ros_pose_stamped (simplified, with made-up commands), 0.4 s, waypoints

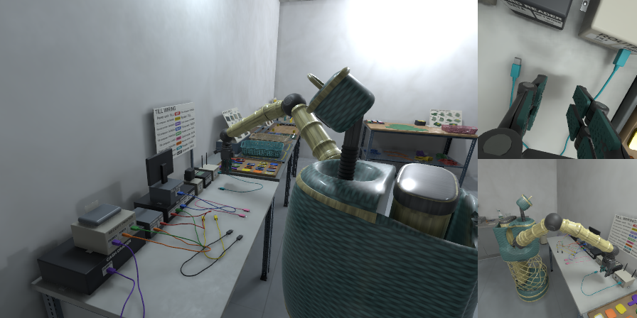R 870 -455 899, 0 -1 -100, 37 -93 1, 41. Base. Camera -106 699 1474, 58 -76 -31, -79 -61 2
pose: {position: {x: 0.8701, y: -0.4550, z: 0.8989}, orientation: {x: 0.983, y: 0.186, z: 0.000, w: 0.005}}
gripper: {position: 0.0409}
base: {forward: 0.0000, left: 0.0000, turn_left: 0.000}

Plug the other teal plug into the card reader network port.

pose: {position: {x: 0.8318, y: -0.3958, z: 0.8870}, orientation: {x: 0.980, y: 0.199, z: 0.001, w: 0.002}}
gripper: {position: 0.0449}
base: {forward: -0.0001, left: 0.0000, turn_left: -0.001}
